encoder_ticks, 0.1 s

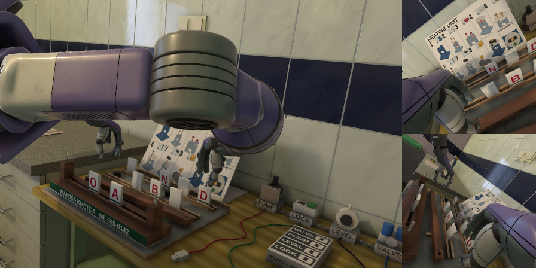R joints -28 109 39 95 157 -41 -78, 516 -283 189, 16 26 -95, 47 83 31, 35, tips 15 22 124, 24 72 125, 6 72 125, -10 40 66. L joints 110 40 -89 123 45 -89 91, 497 85 150, 3 -2 -100, -99 -13 -2, 36, tips 15 -21 124, 24 -73 125, 6 -72 125, -10 -40 66. Torso joints 416. Base. Camera -95 -699 446, 79 58 -21, 61 -79 11
1734,3285,2489,3127,3832,1577,1165,35,15,22,124,24,72,125,6,72,125,-10,40,66,3302,2507,1033,3452,2561,1034,3087,36,15,-21,124,24,-73,125,6,-72,125,-10,-40,66,416,0,0,2048

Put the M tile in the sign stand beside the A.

1736,3285,2488,3127,3832,1576,1166,35,15,21,124,24,72,126,6,72,125,-10,40,66,3308,2530,1025,3340,2572,1143,2981,36,15,-21,124,24,-73,125,6,-73,125,-10,-40,66,416,0,0,2048
